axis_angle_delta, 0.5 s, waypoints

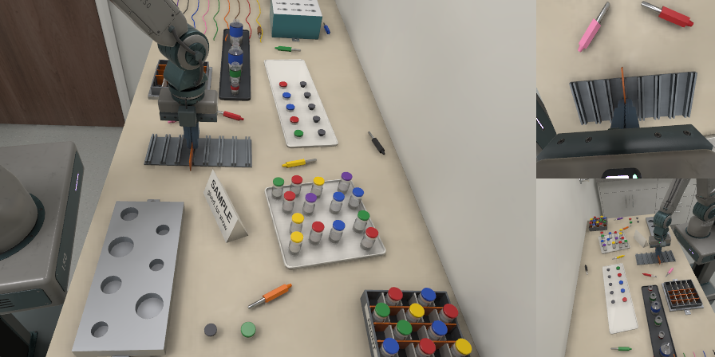R 421 149 31, 0 1 -100, 98 -18 0, 1. Camera 404 -495 587, 20 66 -72, 97 -22 7

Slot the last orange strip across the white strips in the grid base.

position: -0.2 3.5 5.1; rotation: 0.03 -0.05 -1.00 10.4; gripper: 0.0
